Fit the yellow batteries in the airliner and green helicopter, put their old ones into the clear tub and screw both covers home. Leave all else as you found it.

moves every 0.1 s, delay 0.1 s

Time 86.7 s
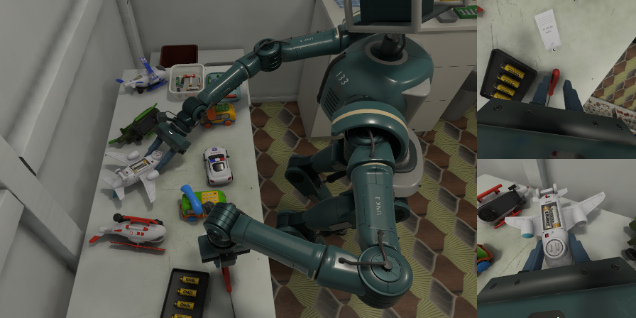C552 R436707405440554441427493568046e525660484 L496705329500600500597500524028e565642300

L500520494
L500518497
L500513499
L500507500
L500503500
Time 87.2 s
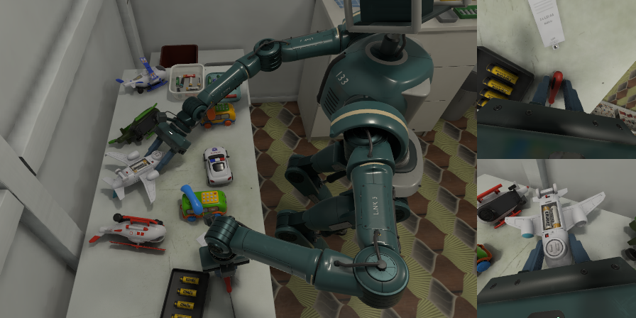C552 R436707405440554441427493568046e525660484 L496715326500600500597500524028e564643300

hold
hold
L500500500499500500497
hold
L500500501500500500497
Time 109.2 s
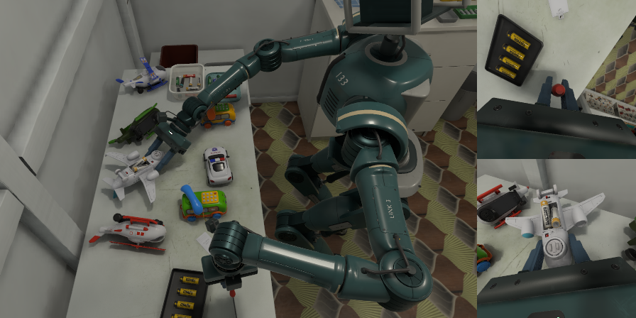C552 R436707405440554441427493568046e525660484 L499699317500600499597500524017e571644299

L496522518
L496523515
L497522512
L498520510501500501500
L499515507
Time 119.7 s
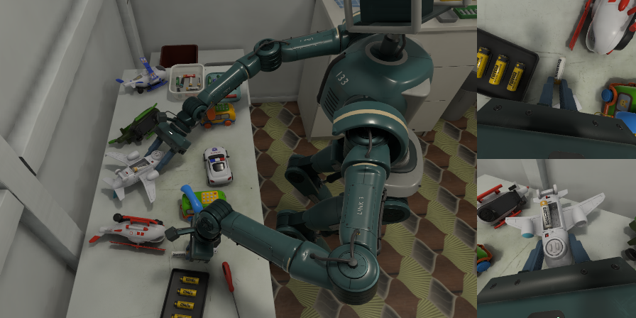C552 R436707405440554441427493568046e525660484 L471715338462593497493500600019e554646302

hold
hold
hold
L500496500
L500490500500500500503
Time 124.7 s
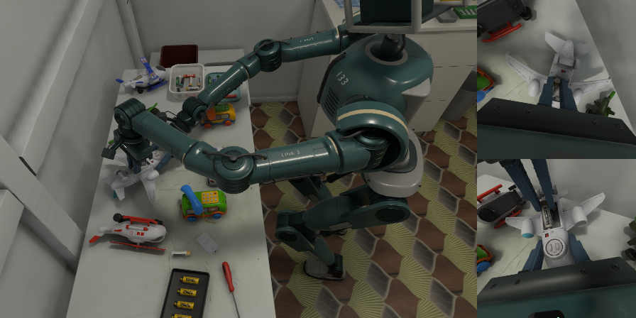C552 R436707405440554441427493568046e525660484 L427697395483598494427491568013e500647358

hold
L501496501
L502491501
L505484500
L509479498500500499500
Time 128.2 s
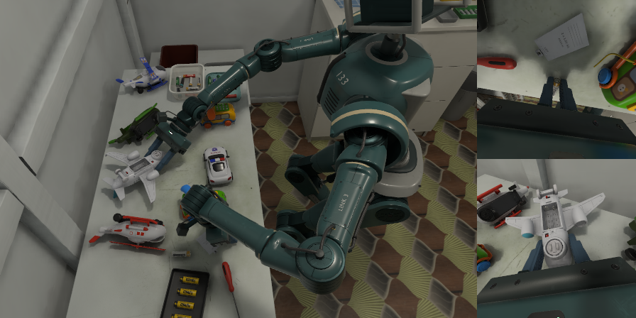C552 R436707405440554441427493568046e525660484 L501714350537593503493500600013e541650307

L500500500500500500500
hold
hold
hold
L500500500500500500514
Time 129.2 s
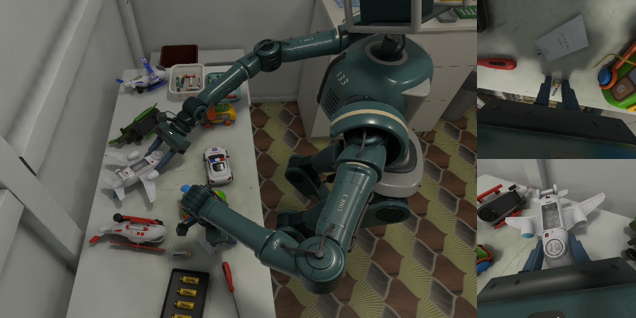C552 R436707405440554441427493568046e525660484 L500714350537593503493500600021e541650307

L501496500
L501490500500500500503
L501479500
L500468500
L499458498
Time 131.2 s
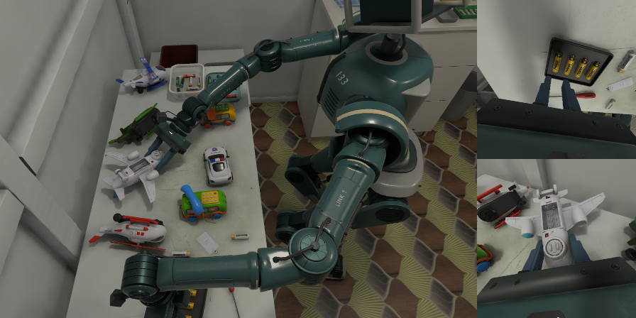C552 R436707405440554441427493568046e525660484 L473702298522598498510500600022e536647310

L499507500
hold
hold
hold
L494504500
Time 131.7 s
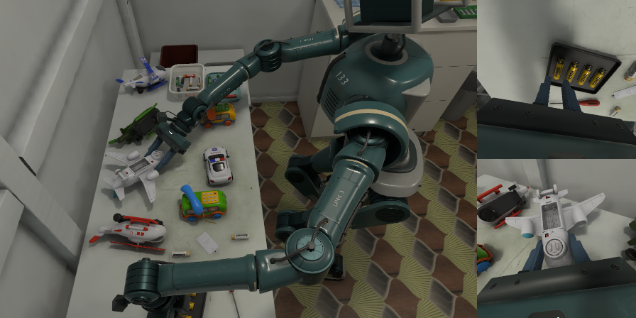C552 R436707405440554441427493568046e525660484 L473705298521598497510501600022e536647310

L487509502
L483514503501500500500
L483516502
L489515501
L496512501
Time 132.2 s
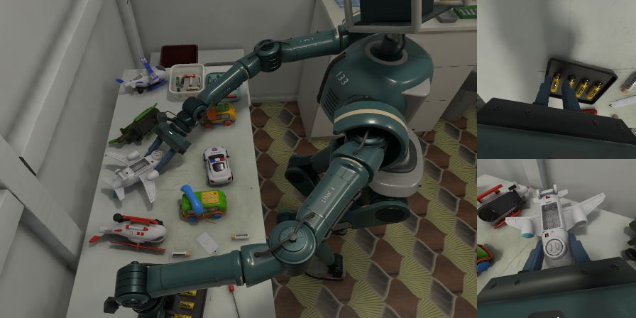C552 R436707405440554441427493568046e525660484 L466711299521598499510499600022e527650317

L499506500
L499503500
L500501500
hold
hold
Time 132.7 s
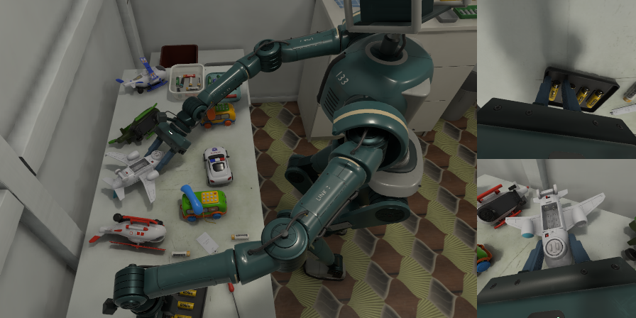C552 R436707405440554441427493568046e525660484 L465714299521598498510500600022e526651317

L500500500500500500492
hold
hold
L500500500500500500494
hold
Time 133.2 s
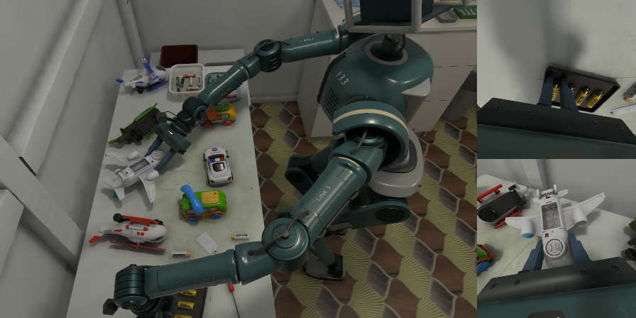C552 R436707405440554441427493568046e525660484 L465714298521598498510500600014e526651317

L500500500500500500495
hold
hold
hold
hold
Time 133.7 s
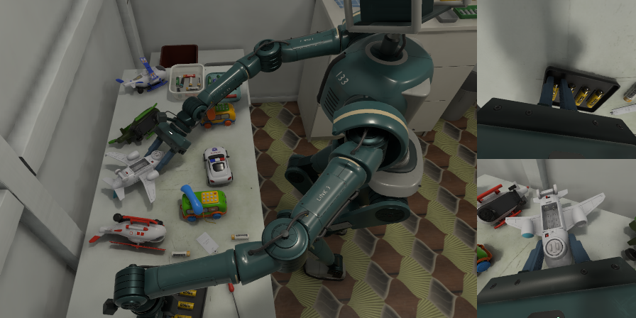C552 R436707405440554441427493568046e525660484 L465714298521598498510500600013e526651317

L500495500
L500488500
L500477501
L499467501
L499457502
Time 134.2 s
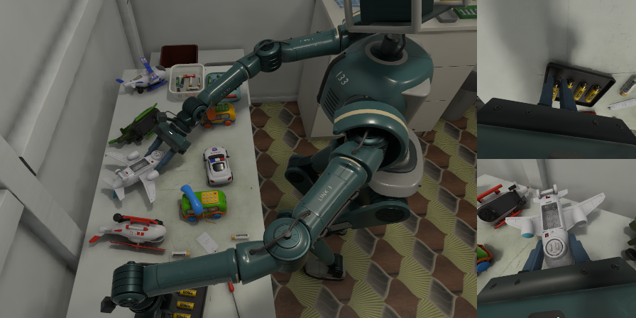C552 R436707405440554441427493568046e525660484 L465706299521598498510500600013e527648316

L498451506500500500500
L494455518499498502500
L489464530498495503500
L483478543497490505500
L479490552496486508500
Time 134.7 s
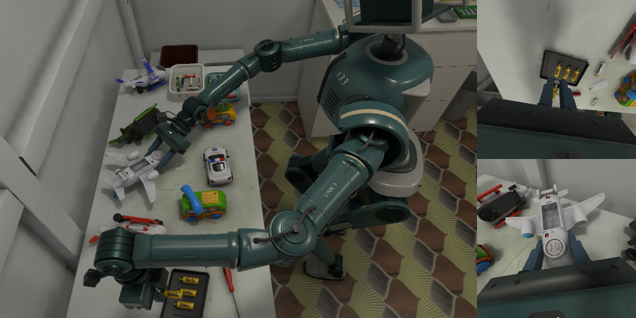C552 R436707405440554441427493568046e525660484 L462685306518598497506502600013e526642317

L478498556495484510500e492497507
L478500558496483511500
L477500558497482511500
L477500557497482511500
L477499558497482512500
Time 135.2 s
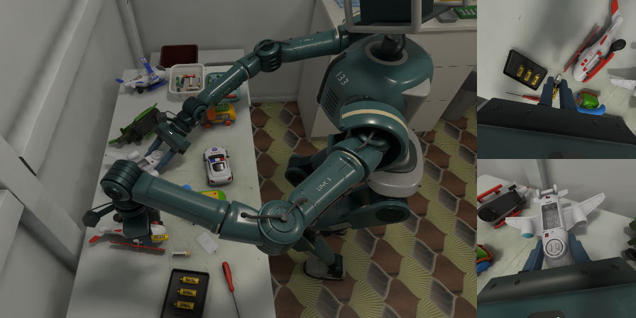C552 R436707405440554441427493568046e525660484 L448682340499600490471509595013e518641325

L478499558498482512500
L478500557499482512500
L477500557500482513500
L477501557501483513500
L479502555501484512500
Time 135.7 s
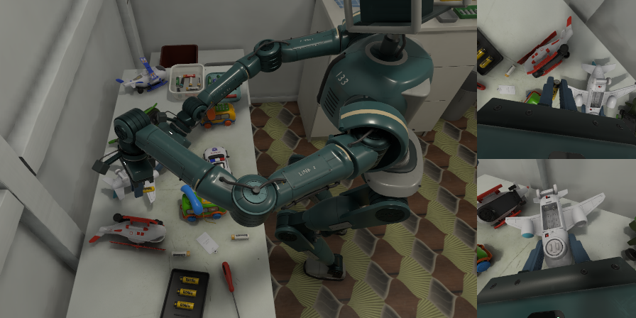C552 R436707405440554441427493568046e525660484 L435682372481597484439501579013e507641342

L482508548500488509500
L485513539500492506500
L491513525501496504500
L496511512
L499506503
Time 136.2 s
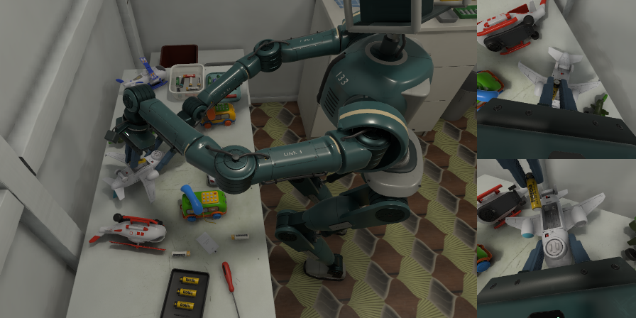C552 R436707405440554441427493568046e525660484 L427687392472594480427493568013e501643356

hold
L500500500
hold
hold
L499502500
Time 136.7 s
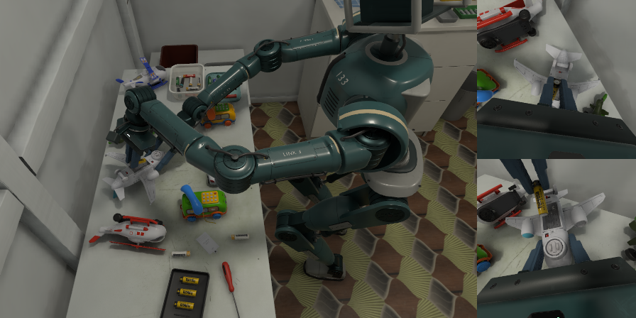C552 R436707405440554441427493568046e525660484 L427688393471594481427492568013e501644357

L498504500
L497507500
L496509500
L497509501499501500500
L499508501
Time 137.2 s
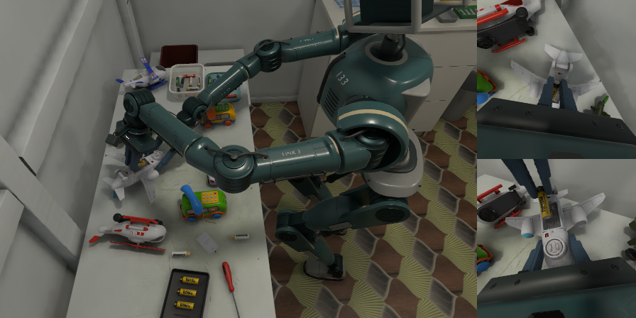C552 R436707405440554441427493568046e525660484 L425692393471594480427492568013e500645358

L500507500
L500506500
L501505501501500499500
L501504503502500498500
L501503502
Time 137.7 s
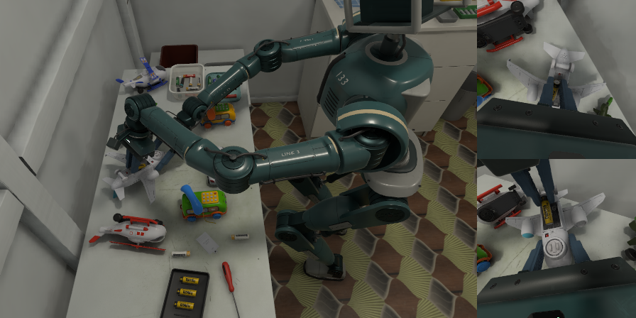C552 R436707405440554441427493568046e525660484 L425695394472594480428493569013e500647358

L501502501501500500514
L500501501501500500507
hold
hold
hold
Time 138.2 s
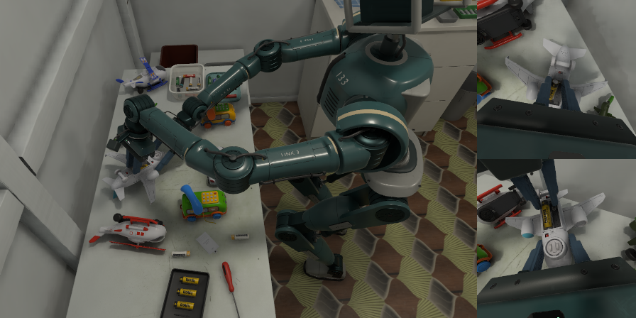C552 R436707405440554441427493568046e525660484 L426696394473595482428492569020e500647359

hold
L500496499
L501492498500499500500
L504484494500498500500
L507479487501496500500
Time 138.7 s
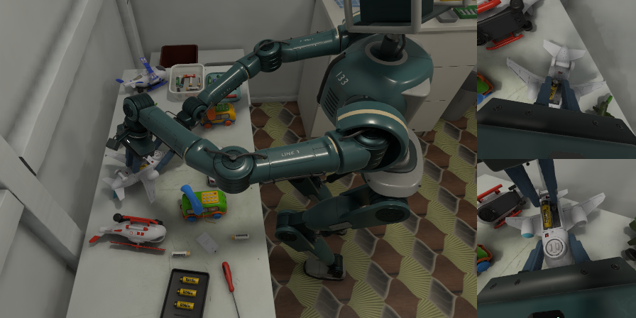C552 R436707405440554441427493568046e525660484 L426693394473595482427492568020e501645357

L512480473504487500500
L518485458507477499500
L522492448509466497500
L524498444511457496500e517499463
L524501443510454496500
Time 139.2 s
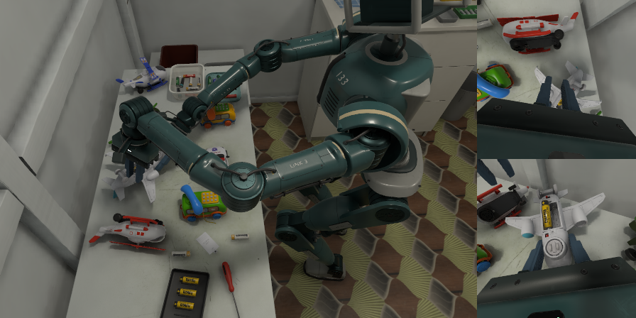C552 R436707405440554441427493568046e525660484 L435685373482597484405488530020e508643339

L524501442509453496500
L525501442507452496500
L525500442505451495504
L525501443503452494500
L524501443501452493500
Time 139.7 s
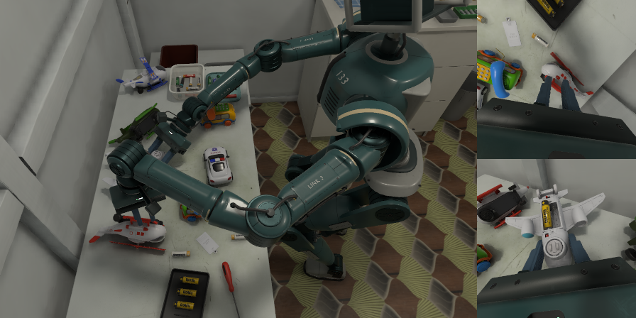C552 R436707405440554441427493568046e525660484 L448685344500600490414495449020e518644325

L524501443499453493500
L523502447498457493500
L516506463498471495500
L509509479499486497500
L506510486499492498503
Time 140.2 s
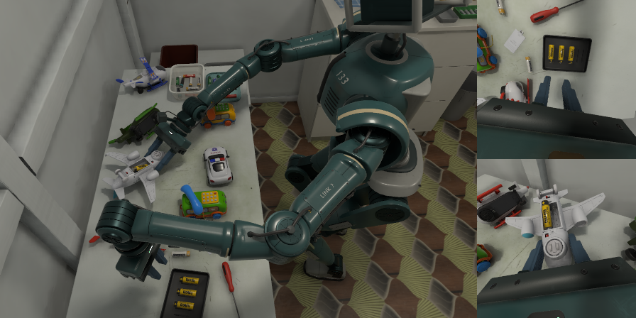C552 R436707405440554441427493568046e525660484 L460687316518598497477501403024e525645318

L505510487499493499500
L504510487499493499496e503508499
L505515487499494499500e502518500
L505527487499496499500
L505533489
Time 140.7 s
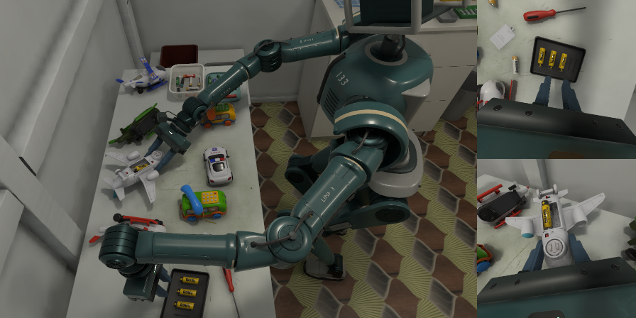C552 R436707405440554441427493568046e525660484 L463693309521598498491500400022e526650317

L503525494
L501513498
L500505500
hold
hold
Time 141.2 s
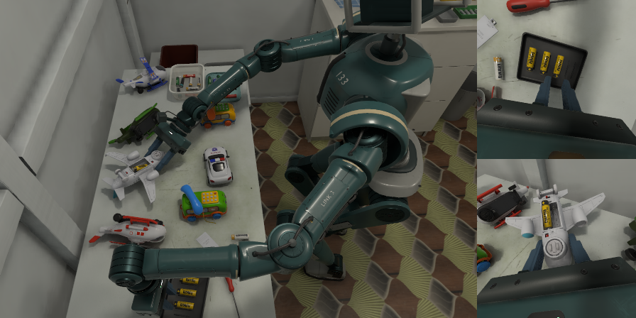C552 R436707405440554441427493568046e525660484 L464705306521598498492500400022e528653316

L501504500500501500500
L502510500500502501500
L502515500500502501500
L502517500500502500500
L501514500
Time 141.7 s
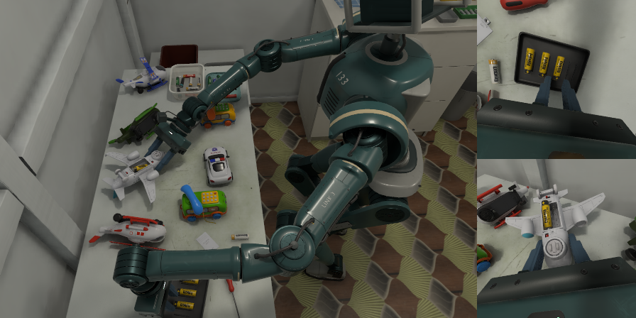C552 R436707405440554441427493568046e525660484 L465710306520598498490500401022e529655315

L501509500
L500505500
hold
hold
L500500500500500500492
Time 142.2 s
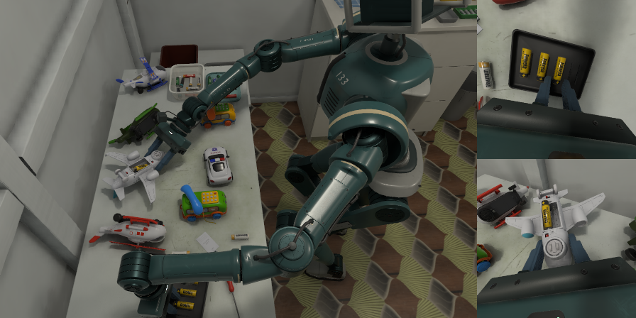C552 R436707405440554441427493568046e525660484 L465713306521598498489500401022e529656316

hold
hold
L500500500500500500494
hold
hold
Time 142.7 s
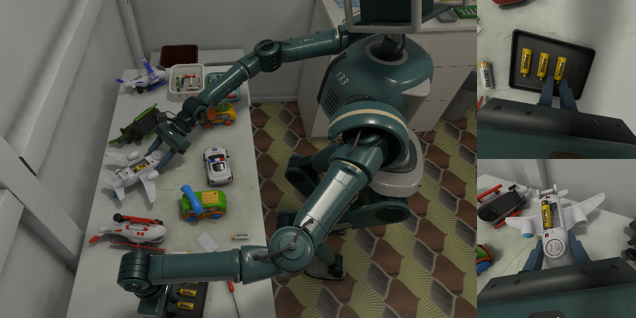C552 R436707405440554441427493568046e525660484 L465713306521598498489500401013e529656316

hold
L500500500500500500495
hold
hold
L501495500500504500500
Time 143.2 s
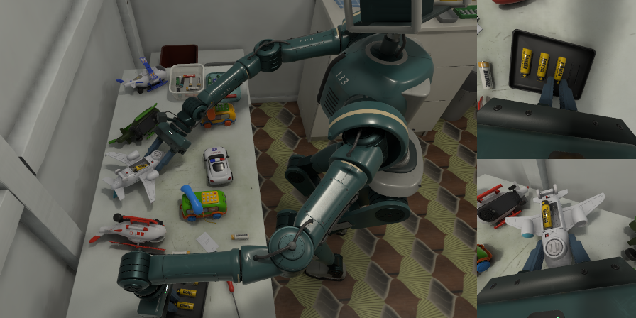C552 R436707405440554441427493568046e525660484 L465713306521598498489500401013e529656316

L501487500500508500500
L500475500500511500500
L500465500500513500500
L500455503500510500500
L498449508501506500500
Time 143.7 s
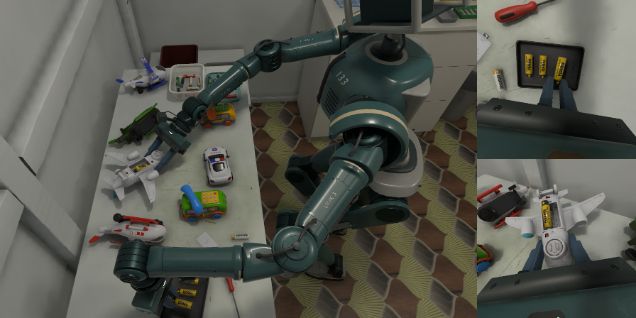C552 R436707405440554441427493568046e525660484 L466701306520598494471500404013e530651314

L493455521502509500500
L489467535503514500500e487489510
L485481549506523501500e486492512
L482493558509532502500
L481499561509537502500e482497517
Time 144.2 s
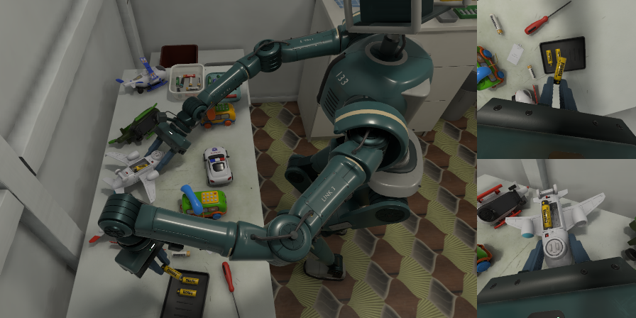C552 R436707405440554441427493568046e525660484 L461682321517598495449504414013e524647318

L481500562509539503500e481496519
L481499562509539504500
L481500562509539504500
L480501562508539505500
L481500561507539506500
